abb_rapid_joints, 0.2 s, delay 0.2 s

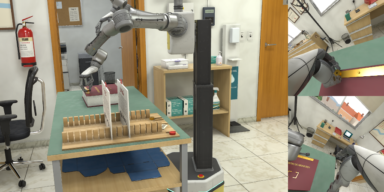R joints 102 32 -61 96 -111 99 -98, 557 77 1283, 0 0 -100, 100 0 0, 104, tips 9 -10 133, 25 112 135, 7 113 135, -11 113 131. L joints 82 59 -103 91 -125 66 -71, 660 342 948, 0 0 -100, -71 -70 0, 16, tips 16 -32 134, 26 -65 136, 7 -65 135, -11 -47 60. Torso joints 829. Base. Camera 212 2231 1333, 5 -97 -23, -100 -4 -3
T_ROB_R: MoveAbsJ [101.7,31.8,-61.2,96.1,-110.7,99.2,-98.3], vmax, fine, tool0;
T_ROB_R: g_MoveTo 103.7;
T_ROB_R: Set_thumb [8.8,-10.0,133.1];
T_ROB_R: Set_index [24.9,112.2,134.9];
T_ROB_R: Set_middle [6.5,112.7,135.3];
T_ROB_R: Set_ring [-11.4,113.1,131.3];
T_ROB_L: MoveAbsJ [82.1,59.5,-102.8,90.7,-125.1,66.0,-70.8], vmax, fine, tool0;
T_ROB_L: g_MoveTo 16.1;
T_ROB_L: Set_thumb [15.6,-32.4,134.0];
T_ROB_L: Set_index [26.0,-64.7,135.6];
T_ROB_L: Set_middle [6.8,-64.7,135.5];
T_ROB_L: Set_ring [-11.2,-47.1,60.3];
Set_torso [828.6];
Set_base [0.0,0.0,0.0];

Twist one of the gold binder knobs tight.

T_ROB_R: MoveAbsJ [101.4,32.0,-61.3,96.5,-110.8,99.1,-98.1], vmax, fine, tool0;
T_ROB_L: MoveAbsJ [83.5,67.7,-109.6,92.2,-124.7,31.3,-109.0], vmax, fine, tool0;
T_ROB_L: g_MoveTo 1.0;
T_ROB_L: Set_thumb [15.1,-36.7,132.5];
T_ROB_L: Set_index [25.5,-61.4,134.2];
T_ROB_L: Set_middle [6.8,-61.4,134.0];
T_ROB_L: Set_ring [-11.1,-46.5,60.5];
Set_torso [830.9];
